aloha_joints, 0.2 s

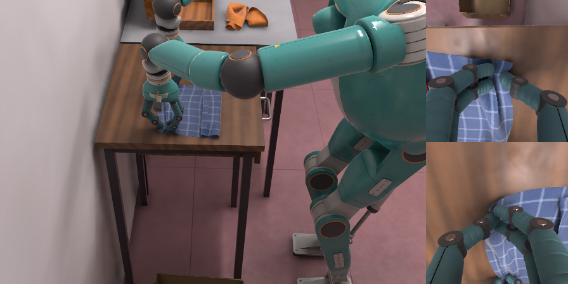R joints 88 37 -72 75 79 -82 -119, 549 -87 796, 0 0 -100, -100 7 0, 0, tips 0 -6 146, 12 4 147, -12 2 147. L joints 92 33 -82 67 -93 77 49, 555 79 775, -5 0 -100, 100 -7 -5, 7, tips 0 12 143, 12 -12 145, -12 -12 145. Torso joints 445. Base. Camera 441 1136 1693, -1 -73 -68, -100 0 2
[1.607, 0.584, -1.429, 1.170, -1.617, 1.335, 0.856, 0.05, 0.000, 0.012, 0.143, 0.012, -0.012, 0.145, -0.012, -0.012, 0.145, 1.530, 0.642, -1.260, 1.311, 1.381, -1.434, -2.085, 0.00, 0.000, -0.006, 0.146, 0.012, 0.004, 0.147, -0.012, 0.002, 0.147, 0.445, 0.000, 0.000, 0.000]

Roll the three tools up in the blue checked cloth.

[1.606, 0.579, -1.429, 1.160, -1.612, 1.341, 0.850, 0.05, 0.000, 0.010, 0.143, 0.012, -0.009, 0.145, -0.012, -0.009, 0.145, 1.530, 0.641, -1.260, 1.309, 1.381, -1.434, -2.086, 0.00, 0.000, 0.008, 0.138, 0.012, -0.006, 0.142, -0.012, -0.010, 0.141, 0.445, 0.000, 0.000, 0.000]
